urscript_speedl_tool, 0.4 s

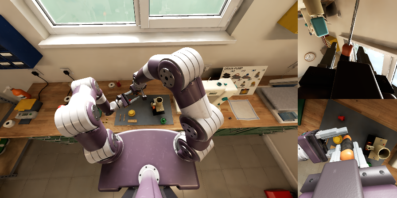R -86 582 409, -20 94 26, 81 1 59, 31. L -101 630 420, 79 7 61, -56 -35 75, 54. Base. Camera 889, 0 86 52, 100 0 0

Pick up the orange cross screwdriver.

speedl(in_tool([0.000, 0.000, 0.000, 0.00, 0.00, 0.00]), a=5) # right
rq_move(254) # right
speedl(in_tool([0.000, 0.001, -0.040, 0.00, 0.00, 0.00]), a=5) # left
rq_move(108) # left
set_base([0.000, 0.000, 0.000])
